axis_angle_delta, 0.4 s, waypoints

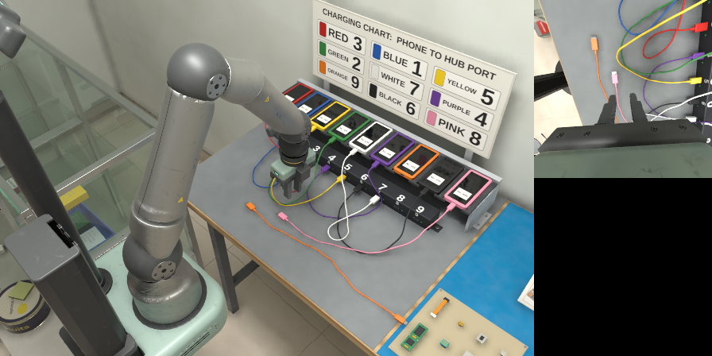R 447 15 933, 0 7 -100, 100 -6 0, 24. Base. Camera -172 -628 1879, 45 54 -71, 72 -69 -7

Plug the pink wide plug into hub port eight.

position: -2.1 3.3 -4.4; rotation: 0.40 -0.08 0.91 1.3
base: 0.0 0.0 0.0
